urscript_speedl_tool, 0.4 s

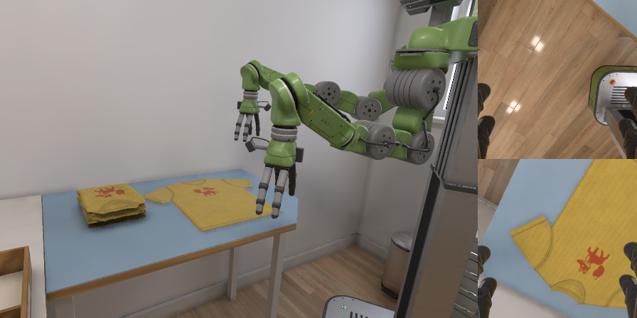R 52 237 1226, 0 100 0, -40 0 -91, 126, tips 18 -74 147, 18 74 147, -18 74 147, -18 -74 147. L 112 284 676, 0 100 0, 40 0 91, 126, tips 18 74 147, 18 -74 147, -18 -74 147, -18 74 147. Base. Camera 1282, 2 27 96, 100 -7 0

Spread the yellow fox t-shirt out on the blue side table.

speedl(in_tool([-0.001, -0.001, 0.000, 0.00, 0.00, 0.00]), a=5) # right
rq_move(0) # right
set_thumb([0.000, 0.000, 0.000]) # right
set_index([0.000, 0.000, 0.000]) # right
set_middle([0.000, 0.000, 0.000]) # right
set_ring([0.000, 0.000, 0.000]) # right
speedl(in_tool([0.001, 0.000, 0.000, 0.00, 0.00, 0.00]), a=5) # left
rq_move(0) # left
set_thumb([0.000, 0.000, 0.000]) # left
set_index([0.000, 0.000, 0.000]) # left
set_middle([0.000, 0.000, 0.000]) # left
set_ring([0.000, 0.000, 0.000]) # left
set_base([0.080, -0.128, 0.385])
